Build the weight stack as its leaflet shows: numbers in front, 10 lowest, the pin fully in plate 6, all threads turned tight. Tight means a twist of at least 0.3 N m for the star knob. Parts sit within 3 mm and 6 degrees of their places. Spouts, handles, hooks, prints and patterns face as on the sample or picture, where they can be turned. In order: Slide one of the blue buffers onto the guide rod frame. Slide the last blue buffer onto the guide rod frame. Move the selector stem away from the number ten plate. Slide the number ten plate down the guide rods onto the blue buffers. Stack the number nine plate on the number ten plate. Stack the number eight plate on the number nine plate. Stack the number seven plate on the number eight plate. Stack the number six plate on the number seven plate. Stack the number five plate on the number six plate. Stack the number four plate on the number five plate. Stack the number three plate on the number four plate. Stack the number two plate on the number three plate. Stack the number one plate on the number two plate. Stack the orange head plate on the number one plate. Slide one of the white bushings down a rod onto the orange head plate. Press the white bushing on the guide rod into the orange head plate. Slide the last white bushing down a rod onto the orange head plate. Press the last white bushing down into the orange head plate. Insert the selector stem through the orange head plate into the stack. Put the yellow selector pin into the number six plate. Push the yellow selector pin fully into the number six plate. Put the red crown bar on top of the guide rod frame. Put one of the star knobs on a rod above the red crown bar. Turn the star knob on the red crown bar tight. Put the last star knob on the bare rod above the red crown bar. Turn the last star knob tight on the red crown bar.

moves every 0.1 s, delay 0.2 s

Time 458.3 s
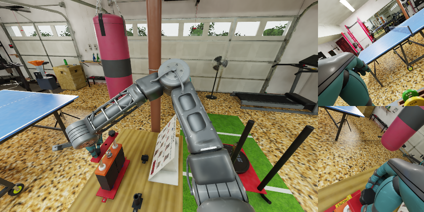C530 R425614346499600500467500595033t515521625i524568626m507569625r490543556e513527347 L408606151461592504592539491096t515512623i521394624m504394625r487393622e512595084 E415530

hold
hold
hold
R500500500
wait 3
Rt503518496i498490497m500493498
Rt501508499i499495499m500497499
Rt500499500i500501500m500501500
Rt500498500i500502500m500502500
Rt500496500i500504500m500504500
Rt500494500i500510500m500507500r500499503
Rt500496500i500508499r500498506
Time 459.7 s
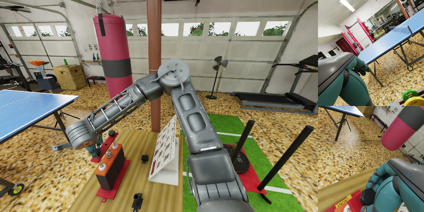C530 R425614346499600500467500595037t514519624i524570626m506571625r490543556e513527347 L407606151461592504592539491096t515512623i521394624m504394625r487393622e512595084 E415530

Rt501500500i500504499m500503500r500497507
Rt501501500m500501500r500499506
R499499503t501497500i500504500m500505500r500500504
R497499508t500496500r500500503
